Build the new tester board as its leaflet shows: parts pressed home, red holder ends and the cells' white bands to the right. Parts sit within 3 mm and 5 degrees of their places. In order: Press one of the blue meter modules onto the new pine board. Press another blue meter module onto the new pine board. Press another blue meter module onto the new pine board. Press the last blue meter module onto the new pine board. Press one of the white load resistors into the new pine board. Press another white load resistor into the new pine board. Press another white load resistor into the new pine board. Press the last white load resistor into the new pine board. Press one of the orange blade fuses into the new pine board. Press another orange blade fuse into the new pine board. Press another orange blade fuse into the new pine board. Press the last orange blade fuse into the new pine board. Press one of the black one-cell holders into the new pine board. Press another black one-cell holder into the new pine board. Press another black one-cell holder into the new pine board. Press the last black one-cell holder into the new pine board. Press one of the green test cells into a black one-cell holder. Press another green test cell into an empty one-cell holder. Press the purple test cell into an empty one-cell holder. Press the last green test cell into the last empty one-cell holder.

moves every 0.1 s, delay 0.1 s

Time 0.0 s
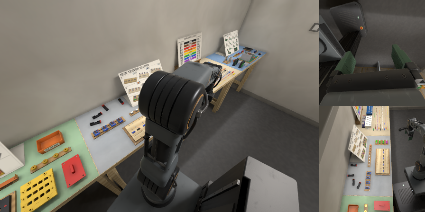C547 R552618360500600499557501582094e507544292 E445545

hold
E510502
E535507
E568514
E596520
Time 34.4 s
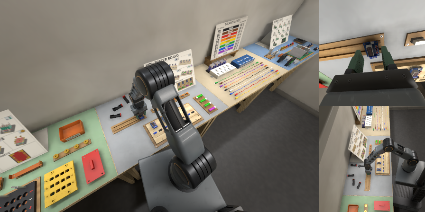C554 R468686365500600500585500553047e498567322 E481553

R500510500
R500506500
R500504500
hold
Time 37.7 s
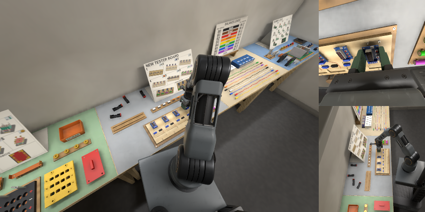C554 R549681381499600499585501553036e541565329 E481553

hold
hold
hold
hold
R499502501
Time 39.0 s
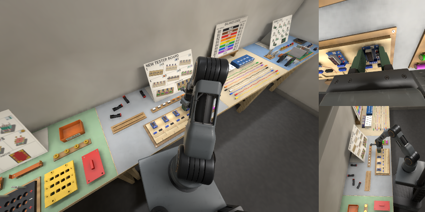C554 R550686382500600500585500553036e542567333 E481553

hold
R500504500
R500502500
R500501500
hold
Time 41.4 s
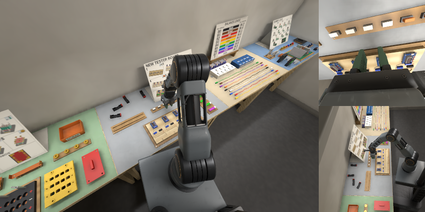C554 R514679381500600500585500553031e523563328 E481553

R454504500
R462509500
R474513500
R486514500
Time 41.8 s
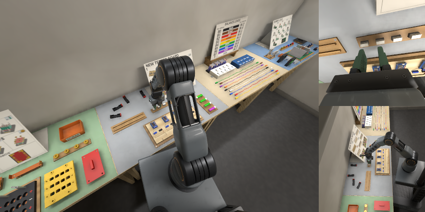C554 R495681381501600500585500553031e513566329 E481553

R494511501
hold
hold
hold
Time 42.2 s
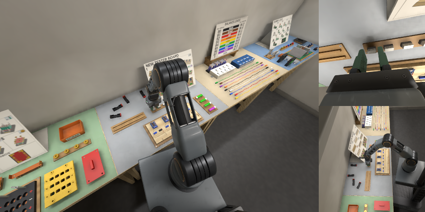C554 R491685381500600500585500553031e510569331 E481553

hold
R500505499
R500509499
R500509499
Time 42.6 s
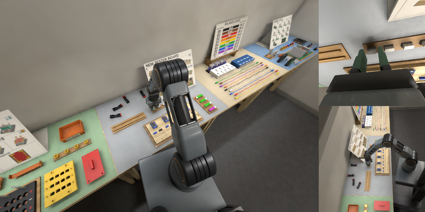C554 R491686381500600500585500553031e510569331 E481553

R500506500
R500504500
R500503500
hold
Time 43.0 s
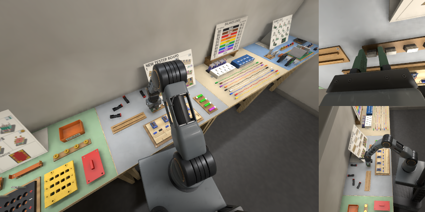C554 R491689381500600500585500553031e509571332 E481553

hold
R500500500500500500469
hold
hold
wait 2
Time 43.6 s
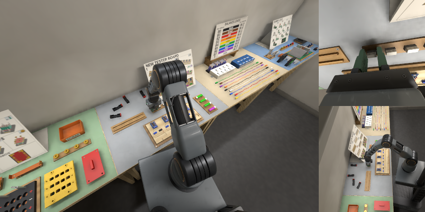C554 R491689381500600500585500553022e509571332 E481553

hold
R500498500
R500490500
R501481498
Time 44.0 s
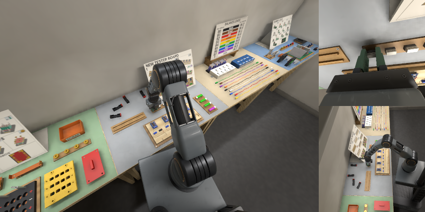C554 R491689381500600500585500553021e509571332 E481553

R501475489
R501475478
R502483464
R504492453
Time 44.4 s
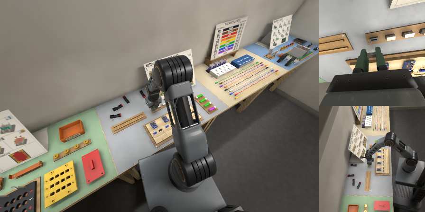C554 R491678374500600501585500553021e511564326 E481553

R504498447
R503500446
R504501447
R504501448
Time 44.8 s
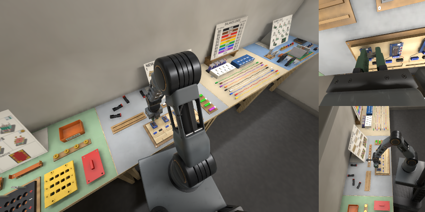C554 R493677351500600501585500553021e512555314 E481553

R503504455500500500500
R502507464
R502510477
R501511488
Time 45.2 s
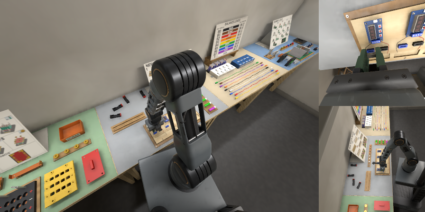C554 R495679334500600501585499553021e512550306 E481553

R500507496
hold
hold
R500502500
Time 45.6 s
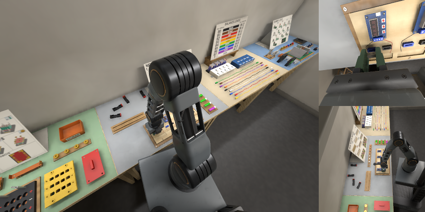C554 R495682332500600501585500553021e510551308 E481553

R500504500
R500504500
R500504501
R500505500
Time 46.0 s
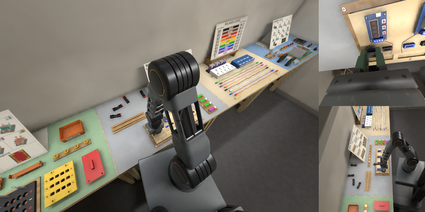C554 R495683332500600501585500553021e509552309 E481553

R500506500
R500507500
R500508500
hold
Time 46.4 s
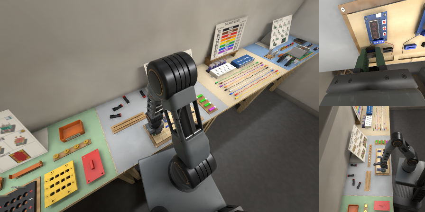C554 R495685332500600501585500553021e508553310 E481553

hold
R500502500
R500501500
hold
R500500500
hold
hold
R500500500500500500510
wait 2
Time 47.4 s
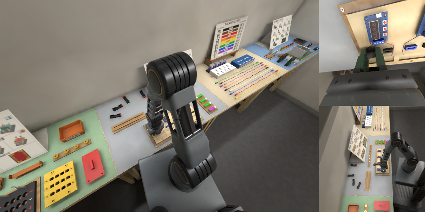C554 R495685332500600501585500553021e508553310 E481553

hold
hold
hold
R500495501
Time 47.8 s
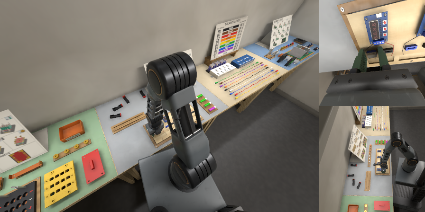C554 R495685332500600501585500553031e508553310 E481553

R500487502
R502483511
R504487526
R504493539
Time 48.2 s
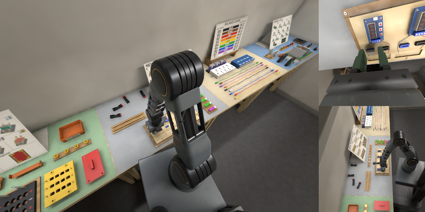C554 R495680335500600501585500553031e511551308 E481553

R505498543
R505499544
R505499544
R505500544
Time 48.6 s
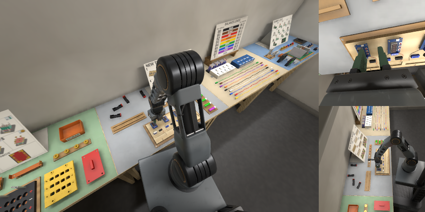C554 R497679354500600500585500553031e514554314 E481553

R505500543
R505500543500500500500
R505500544
R505504541
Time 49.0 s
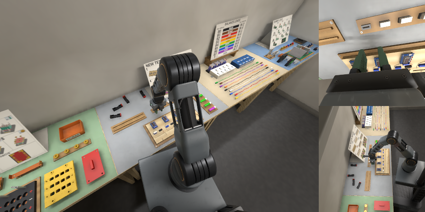C554 R499679373500600500585500553031e515560323 E481553

R504510535
R503513525
R502514514
R500511505
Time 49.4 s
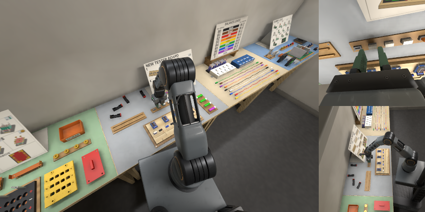C554 R501683386500600500585500553031e515568331 E481553

R500505501
hold
hold
hold
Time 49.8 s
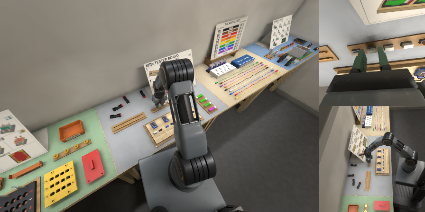C554 R501685387500600500585500553031e515570333 E481553

R499504500
R499508500
R500509500
R500507500
R500505500
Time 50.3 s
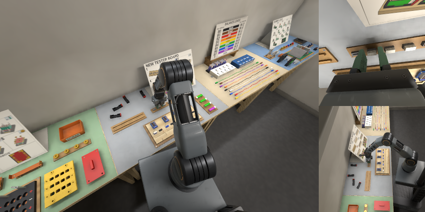C554 R500688387500600500585500553031e515572334 E481553

R500503500
hold
hold
R500500499500500500469
hold
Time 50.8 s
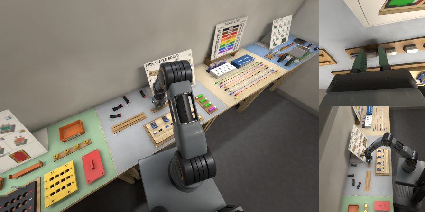C554 R500689387500600500585500553031e515573335 E481553

hold
hold
hold
hold
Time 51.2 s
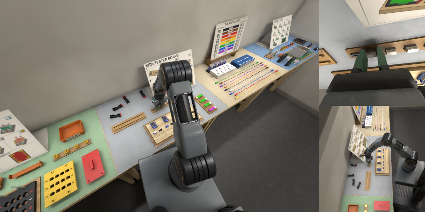C554 R500689386500600500585500553022e515573335 E481553

hold
hold
R500495500
R500485500
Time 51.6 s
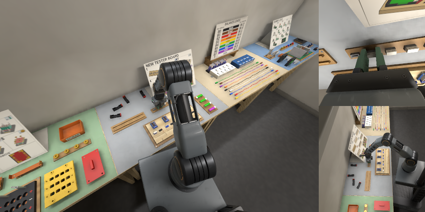C554 R500689386500600500585500553021e515573335 E481553

R502477495
R505474485
R508478474
R511488463
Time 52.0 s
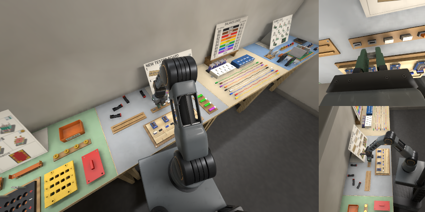C554 R502679382500600500585500553021e516566330 E481553

R513496457
R514499455
R515500455
R515501455
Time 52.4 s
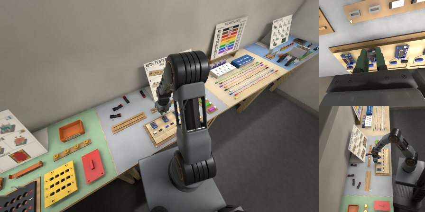C554 R508677364500600500585500553021e519557320 E481553

R513503457
R511506462
R508509473
R505511484
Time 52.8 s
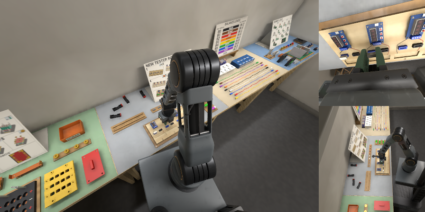C554 R513679347500600500585500553021e522551313 E481553

R502509493
hold
R500501500
hold
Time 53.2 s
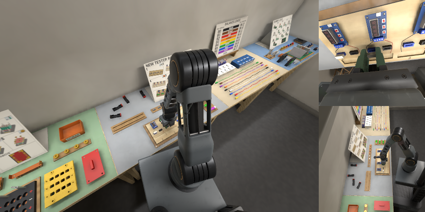C554 R514682344500600500585500553021e521552314 E481553

hold
R500501500
R500503500
R500504500
R500504500
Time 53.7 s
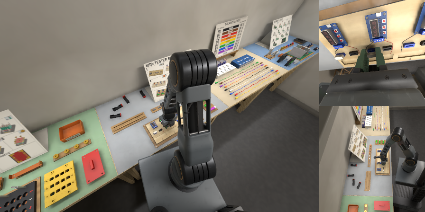C554 R514683344500600500585500553021e521553315 E481553

R500505500
R500506500
R500507500
R500508500
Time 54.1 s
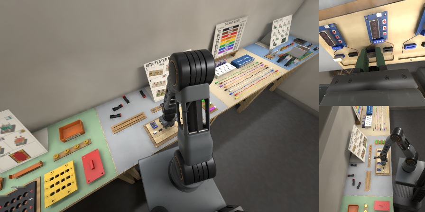C554 R514684344500600500585500553021e521554316 E481553

hold
hold
R500502500
R500501500
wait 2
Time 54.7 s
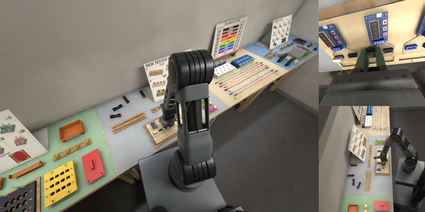C554 R514685344500600500585500553021e521554317 E481553

R500501500500500500510
hold
hold
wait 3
R500495501
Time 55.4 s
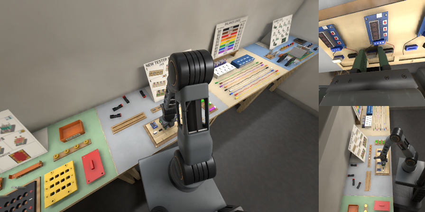C554 R514685344500600500585500553031e521554317 E481553

R500486502
R500482511
R499487526
R497493539
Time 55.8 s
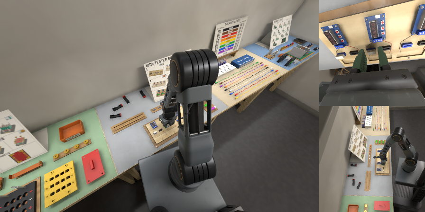C554 R514680346500600500585500553031e522552314 E481553

R496497546
R496499548
R496500549
R496500549
